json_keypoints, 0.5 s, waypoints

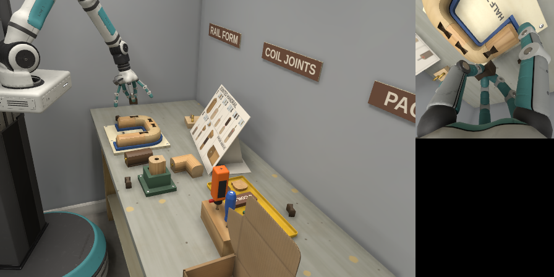R 417 326 947, 24 -4 -97, -28 96 -10, 10, tips 0 -14 146, 89 -29 145, 7 10 146, -7 10 145, -89 -29 145. Base. Camera 706 -1211 1520, 6 89 -45, 100 -3 7
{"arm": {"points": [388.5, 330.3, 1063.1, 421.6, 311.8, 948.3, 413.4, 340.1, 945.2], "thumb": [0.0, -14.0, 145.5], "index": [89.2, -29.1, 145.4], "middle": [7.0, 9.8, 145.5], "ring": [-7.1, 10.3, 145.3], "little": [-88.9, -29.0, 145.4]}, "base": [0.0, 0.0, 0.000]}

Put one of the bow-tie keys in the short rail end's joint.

{"arm": {"points": [384.8, 339.0, 1022.5, 417.0, 325.2, 907.3, 409.9, 343.8, 904.8], "thumb": [0.0, 0.3, 136.5], "index": [89.1, -29.2, 145.5], "middle": [7.0, -3.2, 139.5], "ring": [-9.0, -2.7, 139.3], "little": [-88.7, -29.0, 145.5]}, "base": [0.0, -0.2, 0.000]}
